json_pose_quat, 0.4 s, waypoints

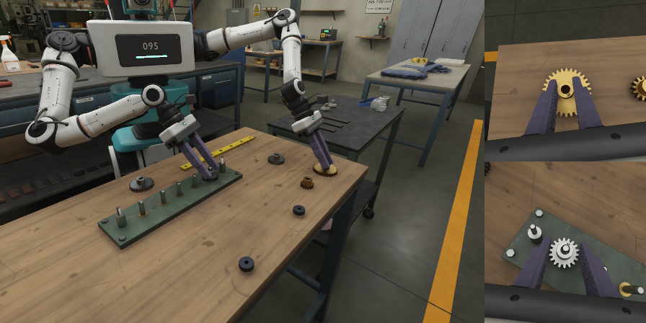R 475 56 45, 45 41 -79, 67 -74 0, 44. L 588 420 32, 52 25 -82, 43 -90 0, 23. Base. Camera 1112 -204 443, -76 44 -48, 49 87 2
{"right": {"position": [0.475, 0.056, 0.045], "rotation": [0.117, -0.883, -0.341, -0.300], "gripper": 0.044}, "left": {"position": [0.588, 0.420, 0.032], "rotation": [0.066, -0.930, -0.209, -0.294], "gripper": 0.023}, "base": [0.000, 0.000, 0.000]}

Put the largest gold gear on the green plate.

{"right": {"position": [0.475, 0.050, 0.069], "rotation": [0.113, -0.887, -0.333, -0.300]}, "left": {"position": [0.588, 0.419, 0.055], "gripper": 0.000}}
